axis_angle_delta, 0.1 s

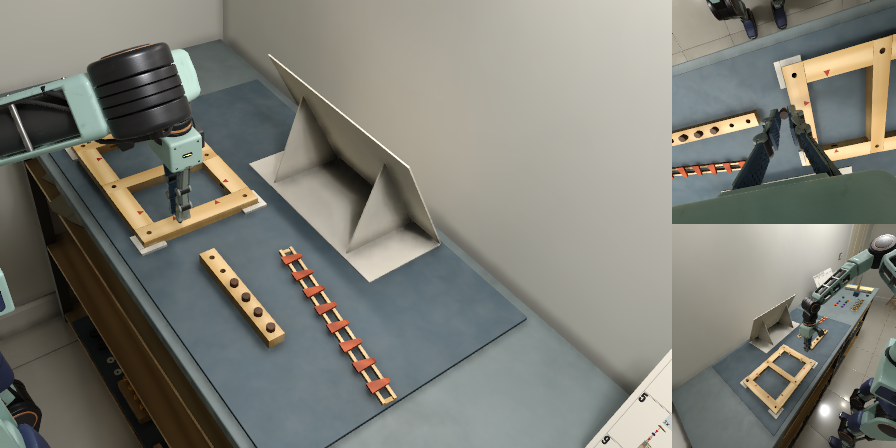R 435 43 98, 0 -1 -100, 1 100 -1, 15. Base. Camera 11 -841 974, 50 54 -68, 79 -61 10

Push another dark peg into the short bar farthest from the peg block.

position: -0.8 6.0 0.0; rotation: 0.98 -0.15 -0.09 0.3; gripper: 0.9
